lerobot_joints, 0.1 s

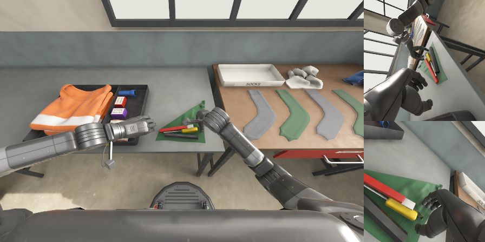R joints 28 22 -41 118 10 -92 42, 438 -94 20, -1 0 -100, 100 9 -1, 51, tips 15 14 125, 21 80 126, 4 80 126, -12 80 122, -28 82 109. L joints 50 73 -74 136 36 -31 -9, 382 169 80, 58 0 -81, -17 98 -12, 35, tips 15 -22 124, 21 -72 125, 4 -72 125, -12 -72 122, -28 -74 109. Torso joints 281. Base. Head 0 52. Camera 90 2 561, 58 0 -82, 0 -100 0
{"right_j1.pos": 27.5, "right_j2.pos": 21.9, "right_j3.pos": -41.0, "right_j4.pos": 118.0, "right_j5.pos": 10.1, "right_j6.pos": -92.3, "right_j7.pos": 41.7, "right_grip.pos": 53, "right_thumb_x.pos": 14.8, "right_thumb_y.pos": 14.1, "right_thumb_z.pos": 124.8, "right_index_x.pos": 21.1, "right_index_y.pos": 79.8, "right_index_z.pos": 125.8, "right_middle_x.pos": 4.2, "right_middle_y.pos": 79.8, "right_middle_z.pos": 125.6, "right_ring_x.pos": -12.4, "right_ring_y.pos": 79.7, "right_ring_z.pos": 121.5, "right_little_x.pos": -27.7, "right_little_y.pos": 81.7, "right_little_z.pos": 109.3, "left_j1.pos": 50.2, "left_j2.pos": 73.1, "left_j3.pos": -73.6, "left_j4.pos": 136.3, "left_j5.pos": 35.6, "left_j6.pos": -31.4, "left_j7.pos": -9.4, "left_grip.pos": 36, "left_thumb_x.pos": 15.4, "left_thumb_y.pos": -21.8, "left_thumb_z.pos": 124.3, "left_index_x.pos": 21.1, "left_index_y.pos": -71.8, "left_index_z.pos": 125.4, "left_middle_x.pos": 3.7, "left_middle_y.pos": -71.9, "left_middle_z.pos": 125.1, "left_ring_x.pos": -12.3, "left_ring_y.pos": -71.6, "left_ring_z.pos": 121.5, "left_little_x.pos": -27.7, "left_little_y.pos": -74.2, "left_little_z.pos": 109.3, "t1.pos": 281.2, "forward.pos": 0.0, "left.pos": 0.0, "turn_left.pos": 0.0, "pan.pos": 0.1, "tilt.pos": 52.0}

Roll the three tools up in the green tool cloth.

{"right_j1.pos": 27.1, "right_j2.pos": 22.0, "right_j3.pos": -41.2, "right_j4.pos": 117.6, "right_j5.pos": 9.8, "right_j6.pos": -91.5, "right_j7.pos": 41.7, "right_grip.pos": 53, "right_thumb_x.pos": 14.9, "right_thumb_y.pos": 14.1, "right_thumb_z.pos": 124.9, "right_index_x.pos": 21.1, "right_index_y.pos": 79.7, "right_index_z.pos": 125.8, "right_middle_x.pos": 4.3, "right_middle_y.pos": 79.7, "right_middle_z.pos": 125.6, "right_ring_x.pos": -12.4, "right_ring_y.pos": 79.8, "right_ring_z.pos": 121.5, "right_little_x.pos": -27.6, "right_little_y.pos": 82.1, "right_little_z.pos": 109.6, "left_j1.pos": 50.2, "left_j2.pos": 73.1, "left_j3.pos": -73.6, "left_j4.pos": 136.3, "left_j5.pos": 35.6, "left_j6.pos": -31.4, "left_j7.pos": -9.4, "left_grip.pos": 36, "left_thumb_x.pos": 15.4, "left_thumb_y.pos": -22.0, "left_thumb_z.pos": 124.3, "left_index_x.pos": 21.3, "left_index_y.pos": -71.7, "left_index_z.pos": 125.1, "left_middle_x.pos": 3.7, "left_middle_y.pos": -71.9, "left_middle_z.pos": 125.1, "left_ring_x.pos": -12.7, "left_ring_y.pos": -71.5, "left_ring_z.pos": 121.8, "left_little_x.pos": -27.7, "left_little_y.pos": -74.3, "left_little_z.pos": 109.3, "t1.pos": 281.2, "forward.pos": -0.1, "left.pos": 0.0, "turn_left.pos": 0.0, "pan.pos": 0.1, "tilt.pos": 52.0}
